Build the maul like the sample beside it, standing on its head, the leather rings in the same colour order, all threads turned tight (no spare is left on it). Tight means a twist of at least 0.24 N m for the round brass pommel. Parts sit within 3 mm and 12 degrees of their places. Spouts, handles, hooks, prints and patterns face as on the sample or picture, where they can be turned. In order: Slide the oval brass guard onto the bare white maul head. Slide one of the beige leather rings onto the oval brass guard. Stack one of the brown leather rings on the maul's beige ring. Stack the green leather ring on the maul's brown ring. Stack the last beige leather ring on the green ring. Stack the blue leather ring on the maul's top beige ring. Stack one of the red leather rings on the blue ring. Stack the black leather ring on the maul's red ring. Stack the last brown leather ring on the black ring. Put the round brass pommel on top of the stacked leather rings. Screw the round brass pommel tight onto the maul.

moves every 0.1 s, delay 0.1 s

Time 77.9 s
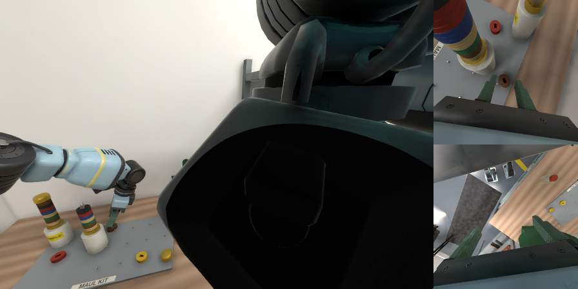C521 R515542272501600500407500536110e585513258 L394622356455587478457500590039e396533307

hold
hold
hold
hold
hold
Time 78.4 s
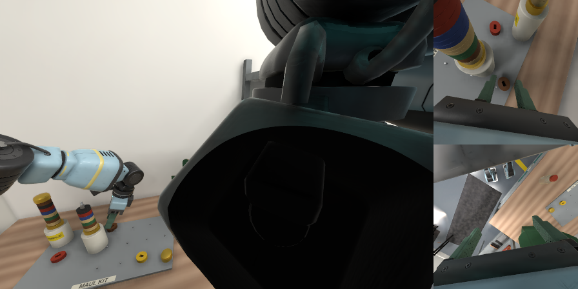C521 R515542272501600500407500536110e585513258 L393623356455587478456500590039e395533307

L500508500
L499515500
L499518500
L500515500
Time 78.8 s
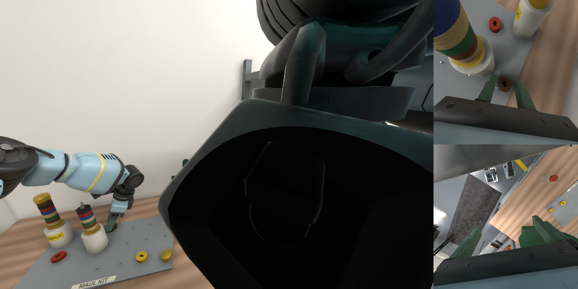C521 R515542272501600500407500536110e585513258 L393627356455587478456500590039e396535308

L501509500
hold
hold
L500501500500500500478
hold
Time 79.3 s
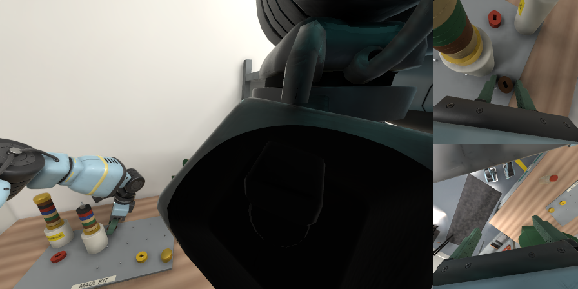C521 R515542272501600500407500536110e585513258 L393630356455587478456500590039e397537309

hold
hold
hold
hold
L500489501500501500500
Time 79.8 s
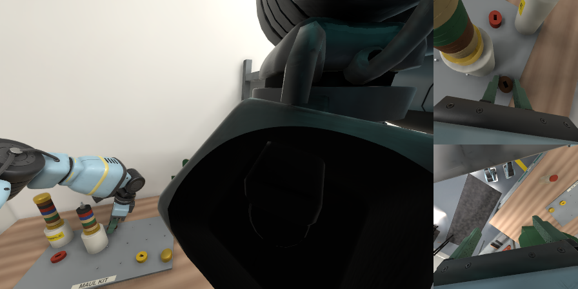C521 R515542272501600500407500536110e585513258 L393630356455587478456500590030e397537309

L501476502500503500500
L507463504500509500500
L512456505500515500500
L514453503500518500500
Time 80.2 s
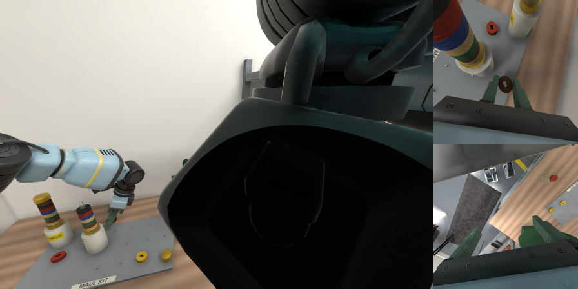C521 R515542272501600500407500536110e585513258 L396619357453587483465500594030e395532306

L511454499500519501500
L507455492500519501500
L504456486500518500500
L501456481500518500500
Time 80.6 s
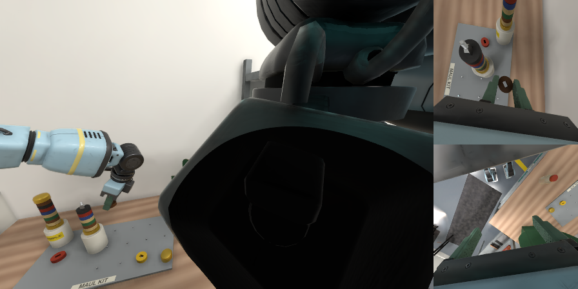C521 R515542272501600500407500536110e585513258 L400599355450587496492500600030e391521299

L499458478500519500500
L499464474500519501500e474492465
L499473471500517501500
L499484472499514501500
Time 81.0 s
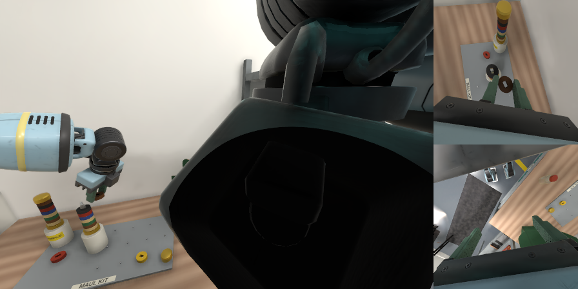C521 R515542272501600500407500536110e585513258 L400582345451587511520499598030e379516284

L499495478499510500500
L499500488500505500500
hold
hold
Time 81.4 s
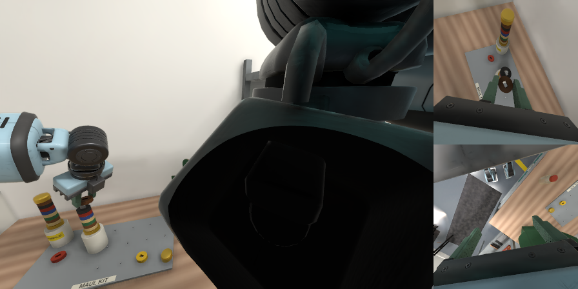C521 R515542272501600500407500536110e585513258 L400580337453587516532500595030e371520275

L501500500
hold
hold
hold
L492500503
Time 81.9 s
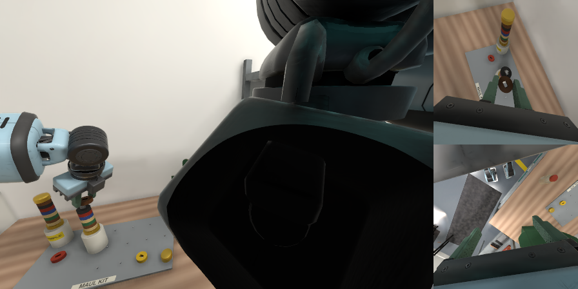C521 R515542272501600500407500536110e585513258 L400580337453587516532500595030e371519275

L484500506500499500500
L484501506500498500500
L488502504
L493502502
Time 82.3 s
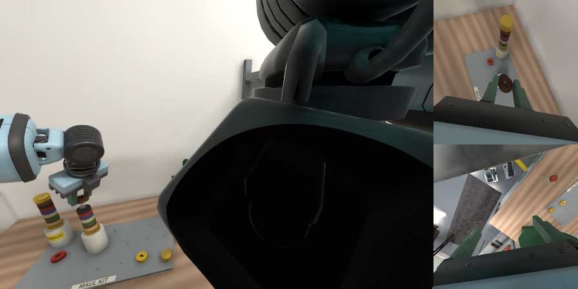C521 R515542272501600500407500536110e585513258 L395580339453587515531500595030e370522274

L497503501
L499507500
L500511500
L500514500
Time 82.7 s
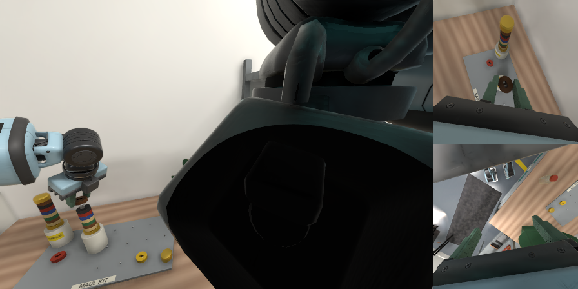C521 R515542272501600500407500536110e585513258 L393582340452587515531500595030e369523274

L500514500
L500511500
L500506500500499500512
hold
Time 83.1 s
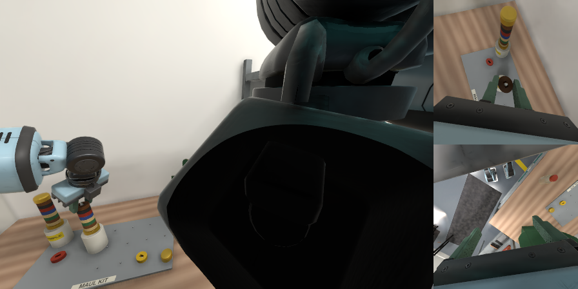C521 R515542272501600500407500536110e585513258 L393588340452587515530500595030e368525275

L500501500500500500500
hold
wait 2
L510494497499498498505
L522490494499496495500
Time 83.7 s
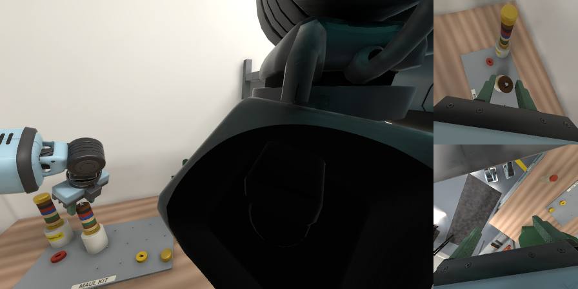C521 R515542272501600500407500536110e585513258 L393588340452586515530500595042e368525275

L535494492498493492500
L545503491497491491500
L549515492497490490500
L549525494498490490500
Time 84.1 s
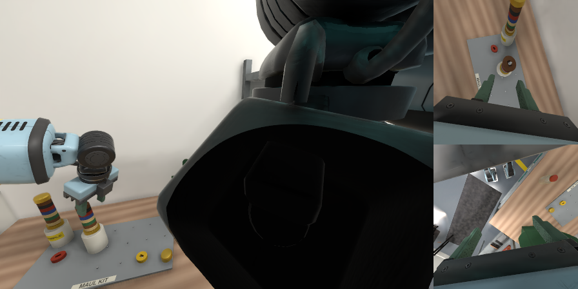C521 R515542272501600500407500536110e585513258 L404586337458590510522500597047e374520280

L548529494499490489500
L547529494499491489500
L548529494499491489500
L548530494500491489500
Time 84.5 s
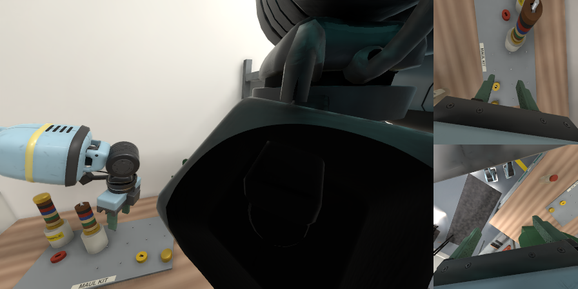C521 R515542272501600500407501536110e585513258 L427597334472596502506500600047e384517290

L547529494500491489500
L547530494500490489500
L543533495501490489500
L538535496502491490500
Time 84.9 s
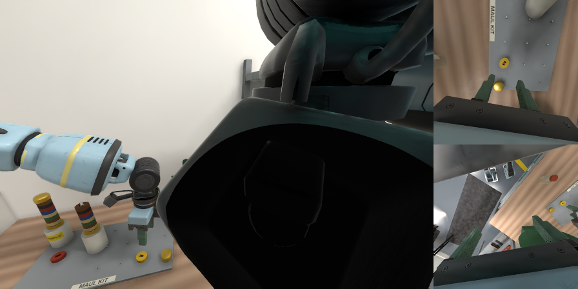C521 R515542272501600500407501536110e585513258 L447609331487599499492500600047e394518300

L525532497501492491500
L512525499501494493500
L504514500
L501505500
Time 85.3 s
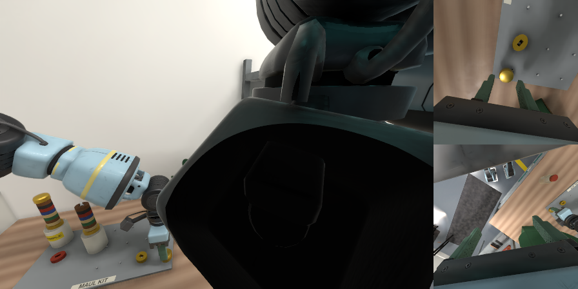C521 R515542272501600500407500536110e585513258 L458623330499600500481500598047e400523306

hold
hold
hold
hold
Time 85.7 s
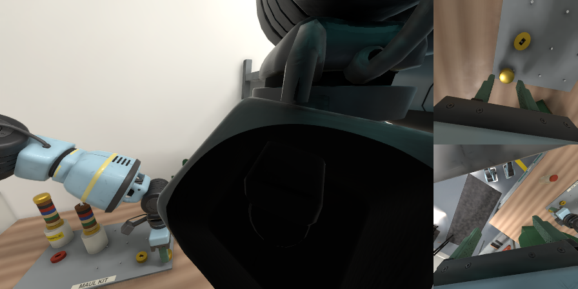C521 R515542272501600500407500536110e585513258 L459624330500600500480500598047e401524306

hold
L498507501
L497515502
L498518501
L499516500
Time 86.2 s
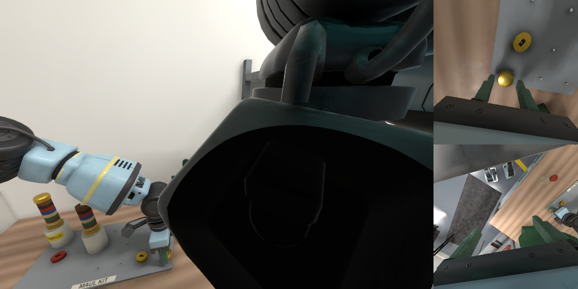C521 R515542272501600500407500536110e585513258 L458628330500600500480500598047e401525307

L500509500
L500503500
hold
L500500500500500500476
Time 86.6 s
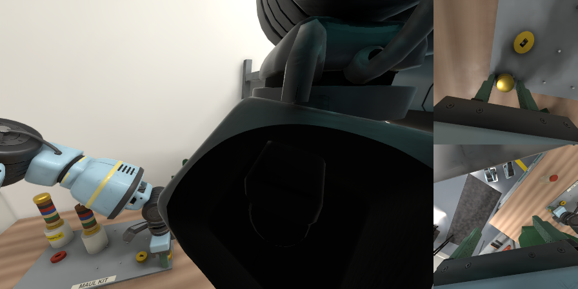C521 R515542272501600500407500536110e585513258 L458631330500600500480500598047e402527308

hold
hold
hold
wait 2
L500489500500497500500
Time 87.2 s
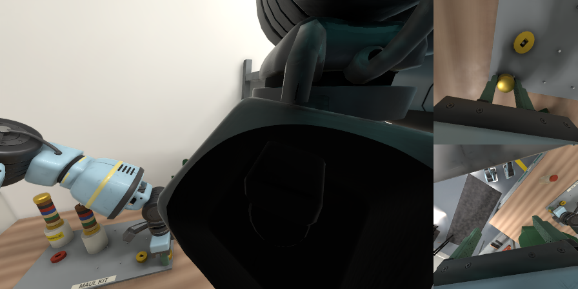C521 R515542272501600500407500536110e585513258 L458631330500600500480500598035e402527308

L500476500500493500500
L500462500500488500500
L499454499500483500500
L499449499500481500500
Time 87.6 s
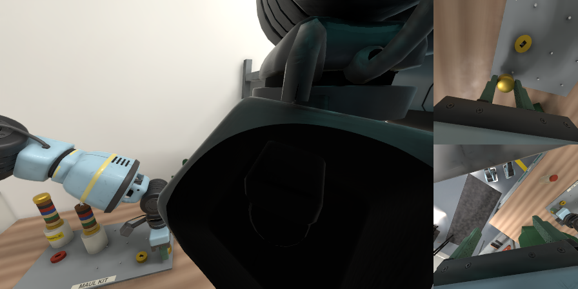C521 R515542272501600500407500536110e585513258 L458622330500600500471500596035e399523305

L500448499500480500500
L500448499500480500500
L500448499500481500500
L500449500500481500500
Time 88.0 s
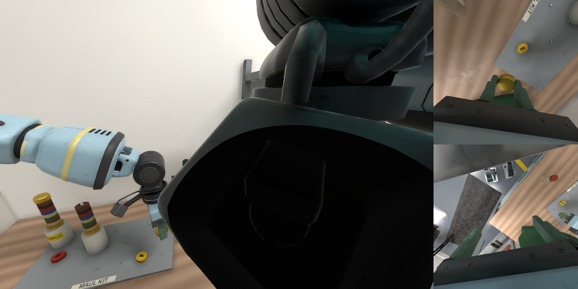C521 R515542272501600500407500536110e585513258 L458600330500600500444500583035e395514297

L500451500500480500500
L500461499499480500500
L500473499499482500500
L500486500500489500500
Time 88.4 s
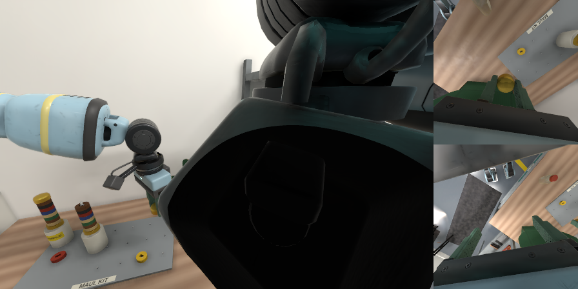C521 R515542272501600500407500536110e585513258 L458580330500600500423500563035e394506290

hold
hold
hold
hold
L500499500 B500500501
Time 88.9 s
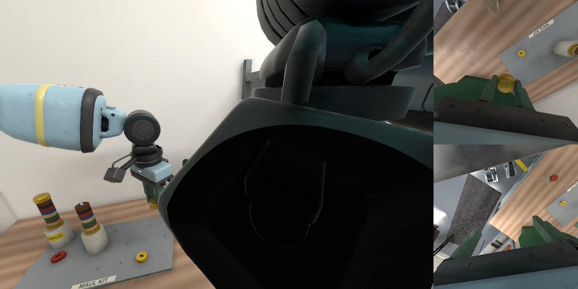C521 R515542272501600500407500536110e585513258 L458576330500600500417500555035e394505289

B501504509
B502510524
B502518540
B503524554
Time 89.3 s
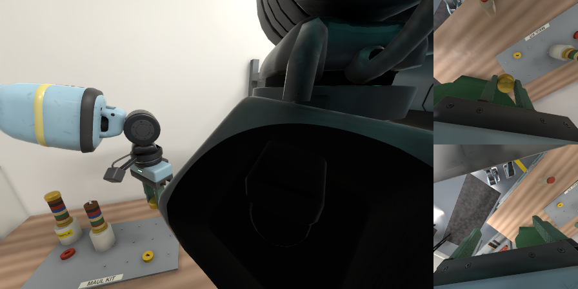C521 R515542272500600501407500536110e586513256 L458576330500600500417500555035e396505290

B503528563
B503530569
B503530569
B503528565
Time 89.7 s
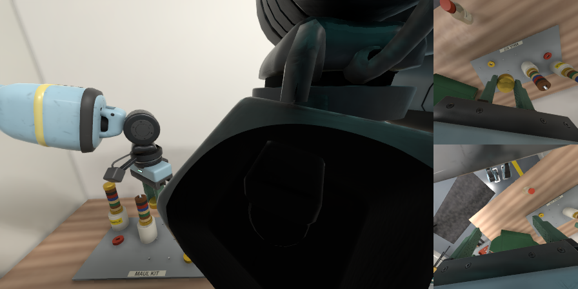C521 R515542272501600500407500536110e588513254 L458576330500600500417500555035e398505290

B503524555
B503518542
L502499499500500501500 B502512527
hold
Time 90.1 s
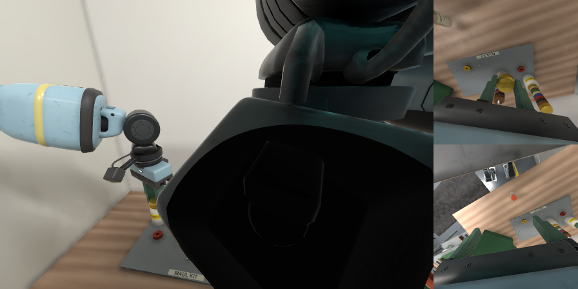C521 R515542272501600500407501536110e587513256 L458576330501600500417501556035e396505289

hold
hold
hold
hold
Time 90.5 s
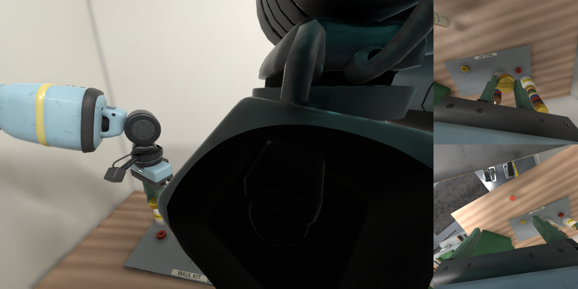C521 R515542272501600500407500536110e585513258 L458576330500600500417500555035e394504289

L500500501
L503501505500497500500
L507501511500493500500
L511503518500489500500e512505514
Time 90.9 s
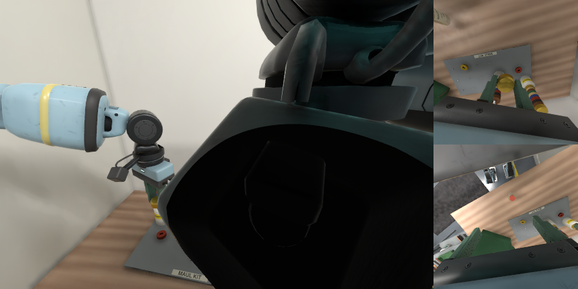C521 R515542272501600500407500536110e585513258 L459577332500600500415500553035e396504289

L514504524500486499500e512513520
L514505527500485499500e515514522
L515505527500484500500e517512520
L515504526500485500500e517514520
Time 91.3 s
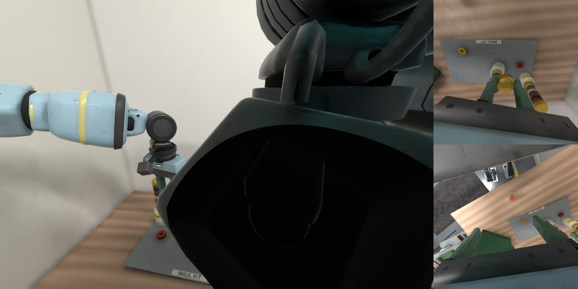C521 R515542272501600500407501536110e585513257 L465579342500600500406500535035e402508297

L514504525500485500500e515517519
L511503520501488499500e512513514
L508503513501489500500e508509509
L504500507500478500500e504505505
